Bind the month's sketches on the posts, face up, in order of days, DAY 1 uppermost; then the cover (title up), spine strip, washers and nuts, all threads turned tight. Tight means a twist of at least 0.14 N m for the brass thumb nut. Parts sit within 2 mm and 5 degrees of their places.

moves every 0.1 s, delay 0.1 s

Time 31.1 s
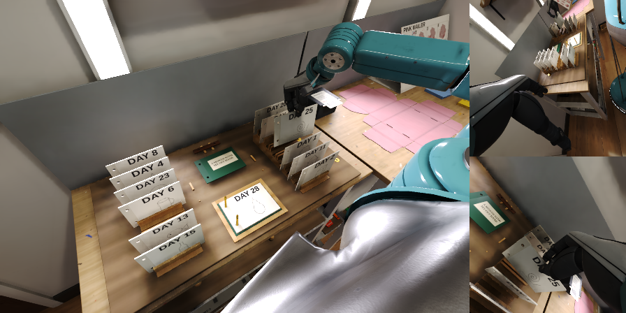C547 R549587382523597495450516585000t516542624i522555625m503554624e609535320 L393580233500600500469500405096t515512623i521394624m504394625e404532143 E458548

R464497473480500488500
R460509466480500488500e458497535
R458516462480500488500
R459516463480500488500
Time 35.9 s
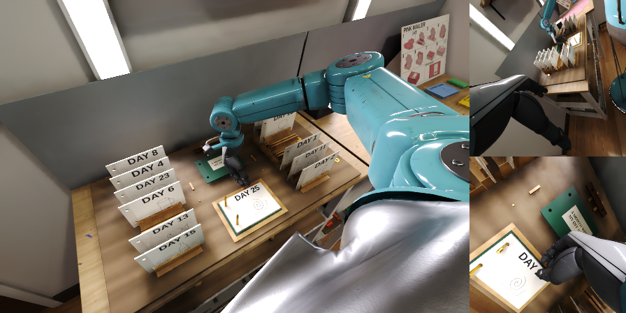C547 R512628350551569449464571560014t516532625i522561625m504562626e562549347 L393580233500600500469500405096t515512623i521394624m504394625e404532142 E458548

R485457502508500504500
R472457494510500506500e494480503
R460461490512500507500e484483504
R453464490514500508500e474488504
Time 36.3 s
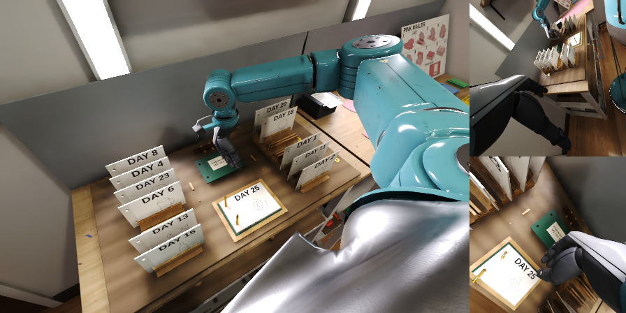C547 R503610351545579459458559569014t516532625i521561625m504561625e564541348 L393580233500600500469500405096t515512623i521394624m504394625e404532143 E458548

R450467489514500508500e468488504
R449469489514500508500
R448477485514500508500
R448485479513500508500
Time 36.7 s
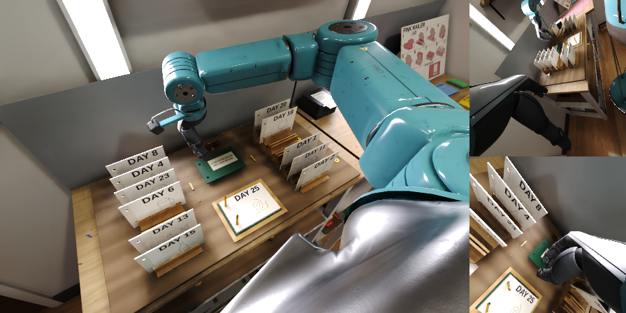C547 R481597347534591477453538579014t516532625i521561625m504561625e551536349 L393581233500600500469500405096t515512623i521394624m504394625e404532143 E458548

R448494474512500507500
R448502472512500507500e448500490
R454509474512500508500e452503487
R463514478512500508500e462508487
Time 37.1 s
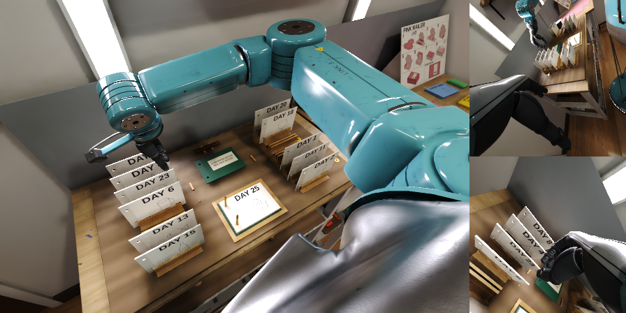C547 R459596336524597495450517585014t516532625i521561625m504561625e530535346 L393580233500600500469500405096t515512623i521394624m504394625e404532143 E458548

R478520485511500507500e473512489
R489523492508500505500
R496520497504500503500
R499513500
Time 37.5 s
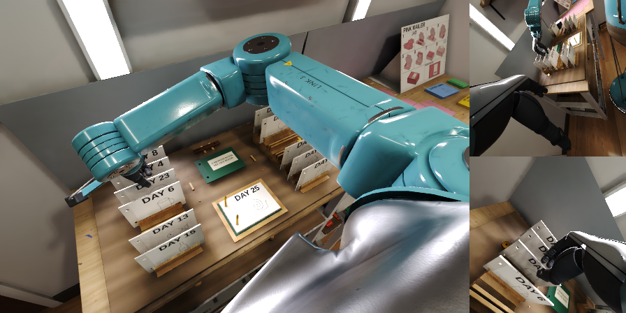C547 R450604331516598508449501586014t516532625i521561625m504561625e517539342 L393580233500600500469500405096t515512623i521394624m504394625e404532143 E458548

R500506500
hold
hold
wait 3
Rt500508499i501496500m500495500
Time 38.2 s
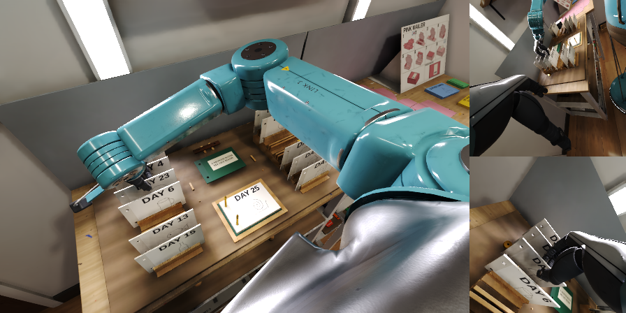C547 R449606331515598509449500586014t516532625i521561625m504561625e517542341 L393580233500600500469500405096t515512623i521394624m504394625e404532143 E458548

Rt501510499m500494500
Rt501510498i500495500m500494499
Rt501507498i499494498m500494498
Rt501507498m501494497
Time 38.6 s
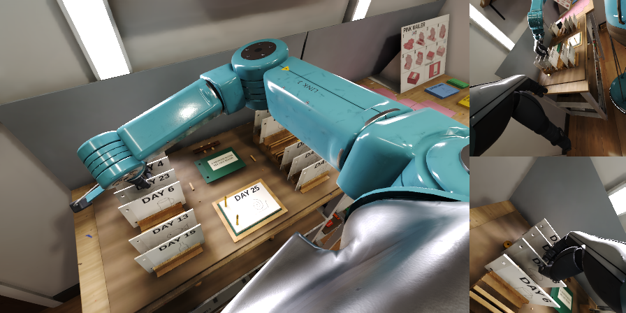C547 R449606331515598509449500586001t516541624i521557626m504556625e517542341 L393580233500600500469500405096t515512623i521394624m504394625e404532143 E458548

Rt501510497i500493498m501492497
Rt501512496m501492496
Rt500513495i500495499
Rt500515494i500493498m500491495
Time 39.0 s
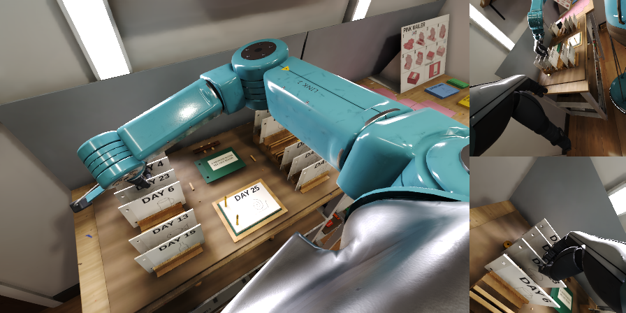C547 R449606331515598509449500586000t517541624i522555625m505554625e517542341 L393580233500600500469500405096t515512623i521394624m504394625e404532143 E458548

Rt500516494i499492497
hold
hold
R500494500
R500487501
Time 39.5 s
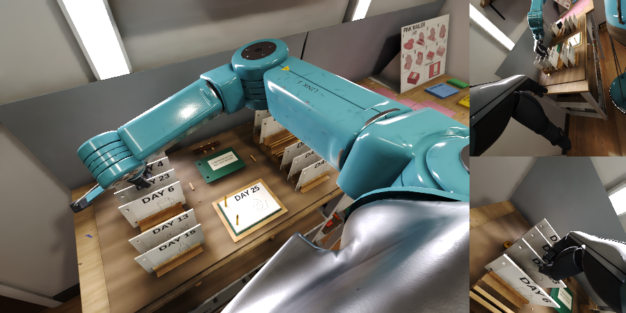C547 R449606331515599509449500586000t516541624i521554625m504554625e517542341 L393580233500600500469500405096t515512623i521394624m504394625e404532143 E458548

R501474504498500499500
R502463507494500496500
R505454510490500493500e510472504
R509451513486500491500t499506497i500497498m500497499
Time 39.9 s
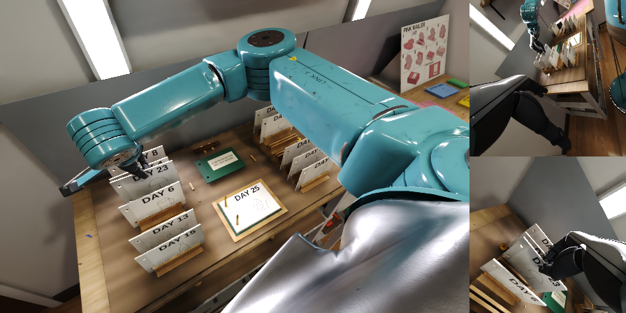C547 R450596333517598505449505586000t516542624i521555625m504554624e519536343 L393580233500600500469500405096t515512623i521394624m504394625e404532143 E458548

R519462513483500490500t499508496m500496498
R531480513482500490500t499510496m501495498
R543498513481500489500t499514495m501493497
R552510512480500488500t499514495m501492496
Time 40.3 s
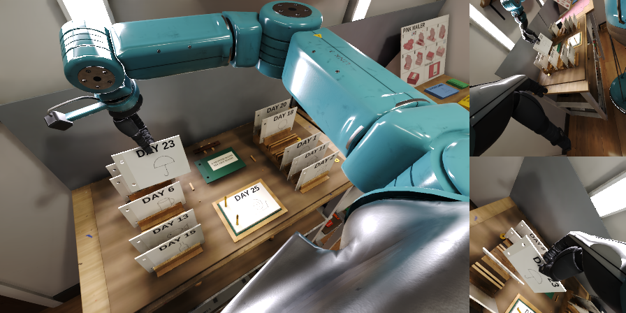C547 R459581337531593482451531581000t516542623i522556625m504554624e527529345 L393581233500600500469500405096t515512623i521394624m504394625e404532143 E458548

R555516511480500488500m500491495
R555517510480500488500
R551519509480500488500e531511503
R546523508480500488500e523512501
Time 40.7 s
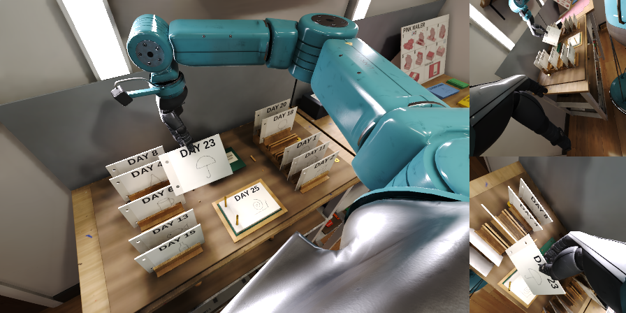C547 R482585341546578457459562567000t517543623i522558625m504553624e543534349 L393580233500600500469500405096t515512623i521394624m504394625e404532143 E458548

R537530506479501487500e510517500
R529536503478501487500
R525539501478500487500
R524539500478500487500
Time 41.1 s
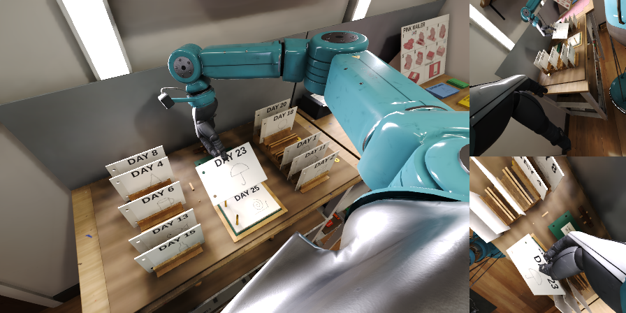C547 R499597343557550435474586544000t517543623i522558625m504553624e549541349 L393580233500600500469500405096t515512623i521394624m504394625e404532143 E458548

R520537500480500488500
R515533500482500489500
R509524500487500491500
R503514500493500494500e479509495
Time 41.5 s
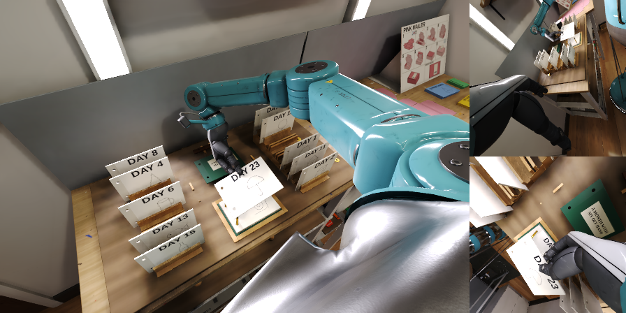C547 R508611342563517425491598515000t517543623i522558625m504553624e541553346 L393580233500600500469500405096t515512623i521394624m504394625e404532142 E458548

R501506500497500497500
R500501501
hold
hold
